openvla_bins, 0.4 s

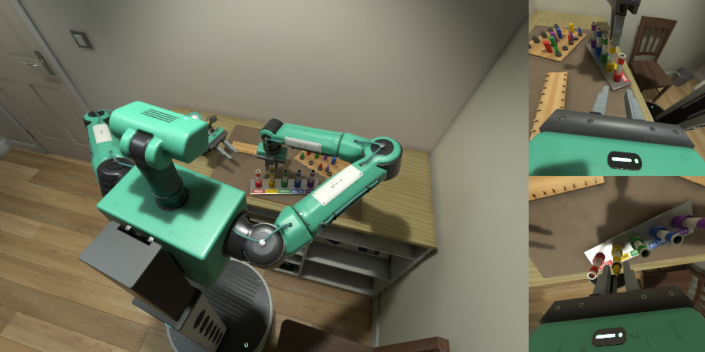R 30 -29 1144, 1 60 80, 96 21 -16, 24. L -140 -93 1205, 75 66 4, -56 66 -49, 30. Base. Camera 1044, -1 -60 -80

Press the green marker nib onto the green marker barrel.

132 108 109 128 128 128 55 128 128 128 128 128 128 69 128 128 128
